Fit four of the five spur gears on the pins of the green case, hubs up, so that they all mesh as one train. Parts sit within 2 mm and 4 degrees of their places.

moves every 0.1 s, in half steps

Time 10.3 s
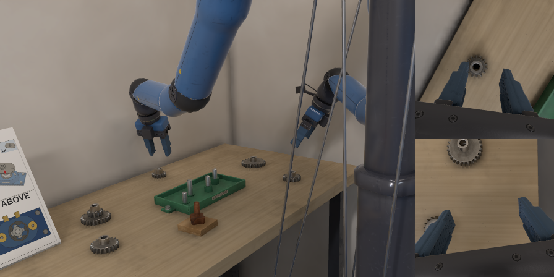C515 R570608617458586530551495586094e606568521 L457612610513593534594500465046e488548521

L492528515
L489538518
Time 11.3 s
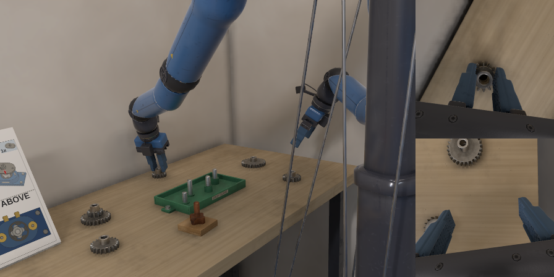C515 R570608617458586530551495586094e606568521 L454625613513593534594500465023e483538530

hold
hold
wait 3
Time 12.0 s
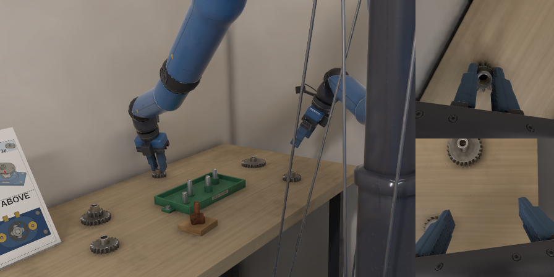C515 R570608617458586530551495586094e606568521 L455625613513593534594500465023e483539529

L501454489
L505438474500498500500
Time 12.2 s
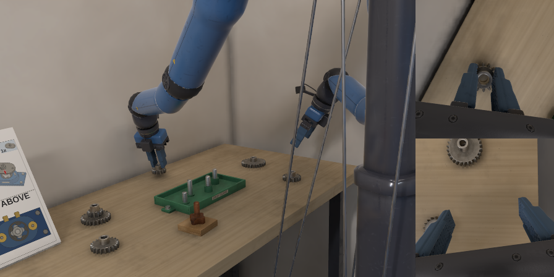C515 R570608617458586530551495586094e606568521 L455620612513593534594500465023e485543526

L506436450
L511444430502498499500
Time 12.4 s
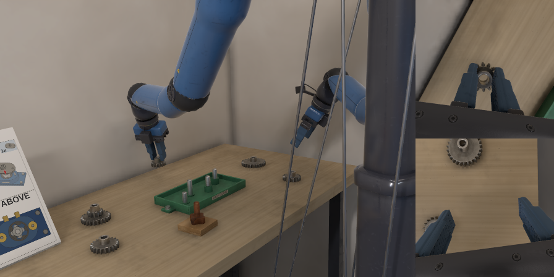C515 R570608617458586530551495586094e606568521 L455613607512593534594500466023e488550519

L513458417
L514470406500498500500
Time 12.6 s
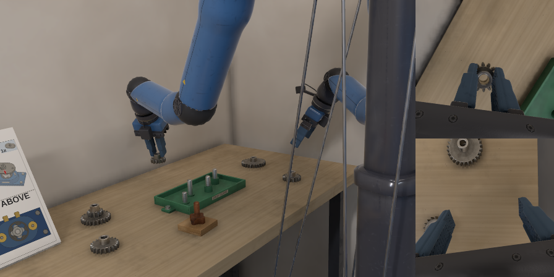C515 R570608617458586530551495586094e606568521 L457608598512593535594500467023e492556510

L515482402
L515490400499498498500
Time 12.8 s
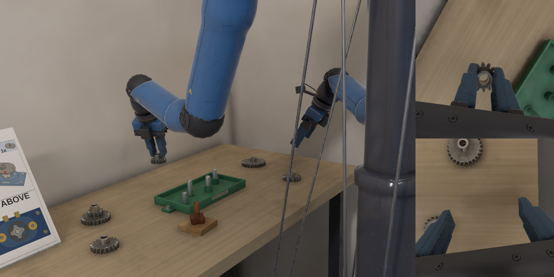C515 R570608617458586530551495586094e606568521 L458606587511593535594501467023e496561501

L515494402499498498500
L515498402498498501500
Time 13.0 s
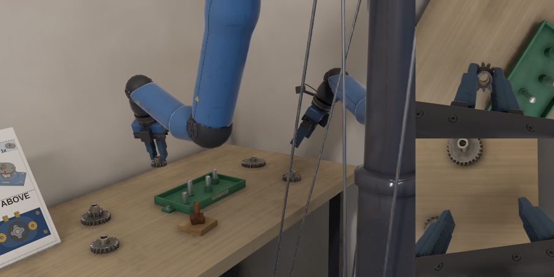C515 R570608617458586530551495586094e606568521 L460605576512593535595500468023e500564492

L513500409498498501500
L512500419
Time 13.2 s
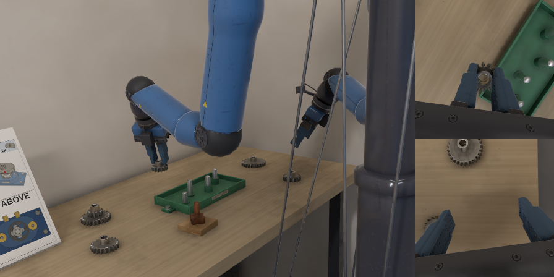C515 R570608617458586530551495586094e606568521 L462605566511593535595500469023e505567485

L509500443
L505502465
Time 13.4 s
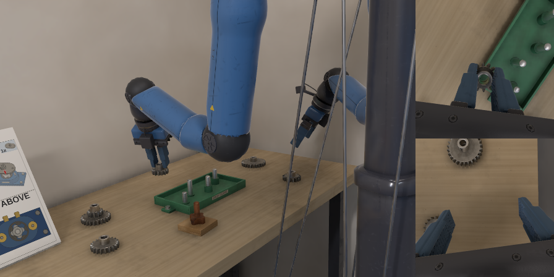C515 R570608617458586530551495586094e606568521 L463605559511593535595500469023e508568480

L502502485
L501500496
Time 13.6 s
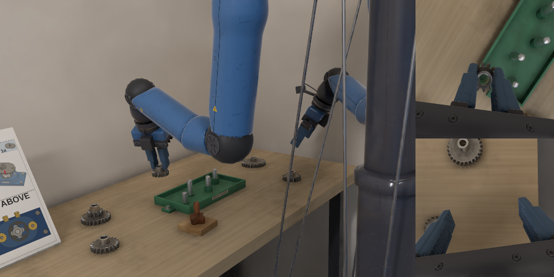C515 R570608617458586530551495586094e606568521 L463605557511593534595500469023e509568479

hold
hold
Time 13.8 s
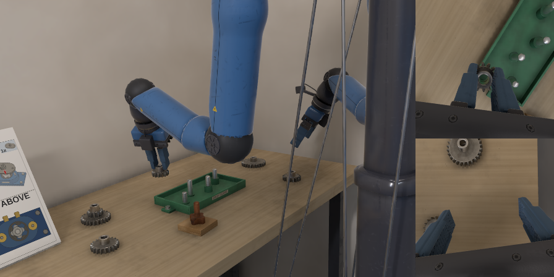C515 R570608617458586530551495586094e606568521 L463605557511593534595500469023e509568479

L507502496
L518506491
